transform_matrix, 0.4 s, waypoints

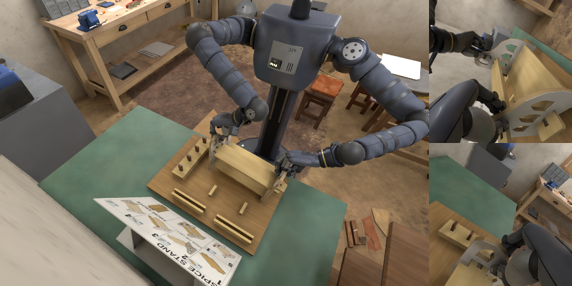R 511 -85 1018, 8 -10 -99, -5 -99 9, 2, tips 16 36 124, 24 53 125, 6 53 126, -10 41 58, -20 38 54. L 514 183 983, 48 -26 -84, 6 96 -26, 2, tips 14 -39 124, 24 -56 125, 7 -57 125, -10 -42 57, -21 -38 54. Base. Camera 980 189 1653, -54 -33 -77, -51 86 -1
right matrix: 0.996 -0.053 0.077 0.511 -0.046 -0.994 -0.098 -0.085 0.081 0.094 -0.992 1.018; gripper: 0.002; thumb: 0.016 0.036 0.124; index: 0.024 0.053 0.125; middle: 0.006 0.053 0.126; ring: -0.010 0.041 0.058; little: -0.020 0.038 0.054
left matrix: -0.875 0.062 0.481 0.514 -0.075 0.962 -0.261 0.183 -0.479 -0.265 -0.837 0.983; gripper: 0.002; thumb: 0.014 -0.039 0.124; index: 0.024 -0.056 0.125; middle: 0.007 -0.057 0.125; ring: -0.010 -0.042 0.057; little: -0.021 -0.038 0.054
base: 0.000 0.000 0.000

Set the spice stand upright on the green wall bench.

right matrix: 0.995 -0.061 0.077 0.511 -0.055 -0.996 -0.073 -0.081 0.081 0.068 -0.994 1.019; gripper: 0.000; thumb: 0.021 0.075 0.102; index: 0.019 0.035 0.116; middle: 0.004 0.031 0.113; ring: -0.010 0.042 0.058; little: -0.019 0.038 0.054
left matrix: -0.876 0.059 0.479 0.513 -0.059 0.972 -0.228 0.180 -0.479 -0.227 -0.848 0.984; gripper: 0.000; thumb: 0.020 -0.077 0.102; index: 0.019 -0.035 0.116; middle: 0.005 -0.039 0.115; ring: -0.011 -0.042 0.057; little: -0.020 -0.038 0.054
